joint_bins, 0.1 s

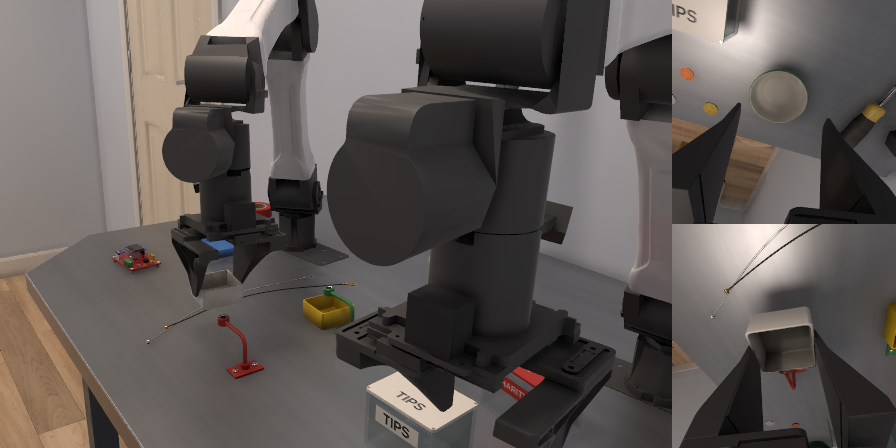R joints 36 15 99 60 87 -42, 339 -127 64, 5 9 -99, -98 22 -3, 50. L joints 0 24 74 81 90 3, 400 296 124, 1 0 -100, -5 100 0, 75. Camera 721 465 367, -67 -68 -31, -72 70 3

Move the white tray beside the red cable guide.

127 129 133 122 128 126 156 128 128 128 128 128 128 255
